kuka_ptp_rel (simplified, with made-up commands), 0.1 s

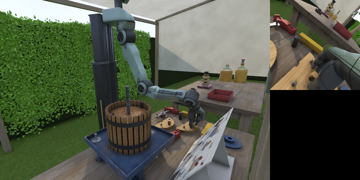R joints 30 21 74 37 -94 -86, 580 -142 46, 0 0 -100, 50 86 0, 39, tips 19 27 149, 31 86 150, 8 86 150, -13 48 79. Torso joints 594. Base. Camera 412 -1020 519, -25 93 -26, 97 25 -3

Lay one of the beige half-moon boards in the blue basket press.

PTP_REL {A1 0.06, A2 -0.08, A3 0.10, A4 0.01, A5 -0.05, A6 -0.04}
GRIP(36.0)
SET_thumb({thumb_x 0.1, thumb_y -1.4, thumb_z 0.0})
SET_index({index_x -1.0, index_y 2.4, index_z 0.0})
